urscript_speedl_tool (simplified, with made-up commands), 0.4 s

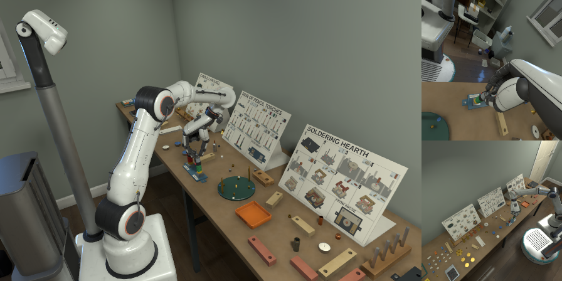R -108 692 1169, 0 100 0, -100 0 7, 13, tips 21 50 176, 34 86 178, 9 82 177, -14 57 90, -30 56 81. Base. Camera 827, -3 48 88, 100 7 0

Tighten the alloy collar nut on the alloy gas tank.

speedl(in_tool([-0.001, 0.000, 0.000, 0.01, -0.01, 1.61]), a=5)
rq_move(254)
set_thumb([0.000, 0.000, 0.000])
set_index([0.000, 0.000, 0.000])
set_middle([0.000, 0.000, 0.000])
set_ring([0.000, 0.001, -0.007])
set_little([-0.001, 0.003, -0.006])
set_base([0.000, 0.000, 0.000])
